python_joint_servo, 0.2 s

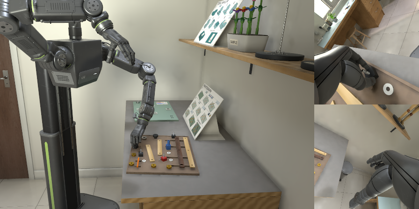R joints -1 122 23 116 -74 63 -141, 454 -307 529, 0 0 -100, 100 0 0, 81, tips 13 -10 103, 18 89 104, 3 90 105, -11 90 102, -24 88 86. L joints 68 25 -117 89 102 -25 -53, 387 7 27, 0 0 -100, 18 98 0, 10, tips 13 -24 104, 13 -56 105, 5 -37 59, -8 -34 53, -18 -33 48. Torso joints 863. Base. Camera 856 -1144 657, -28 91 -30, 95 30 3
right.servo_j([-0.024, 2.136, 0.407, 2.028, -1.296, 1.091, -2.454])
right.gripper.move(0.081)
right.move_thumb(0.013, -0.010, 0.103)
right.move_index(0.018, 0.089, 0.104)
right.move_middle(0.003, 0.090, 0.105)
right.move_ring(-0.011, 0.090, 0.102)
right.move_little(-0.024, 0.088, 0.086)
left.servo_j([1.185, 0.445, -2.047, 1.551, 1.787, -0.428, -0.931])
left.gripper.move(0.010)
left.move_thumb(0.013, -0.024, 0.104)
left.move_index(0.013, -0.056, 0.105)
left.move_middle(0.005, -0.037, 0.059)
left.move_ring(-0.008, -0.034, 0.053)
left.move_little(-0.018, -0.033, 0.048)
torso.move(0.863)
base.move(0.000, 0.000, 0.000)

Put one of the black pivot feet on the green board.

left.servo_j([1.228, 0.461, -2.055, 1.603, 1.767, -0.434, -0.880])
left.gripper.move(0.000)
left.move_thumb(0.014, -0.036, 0.101)
left.move_index(0.015, -0.044, 0.103)
left.move_middle(0.005, -0.037, 0.057)
left.move_ring(-0.008, -0.034, 0.052)
left.move_little(-0.017, -0.034, 0.047)
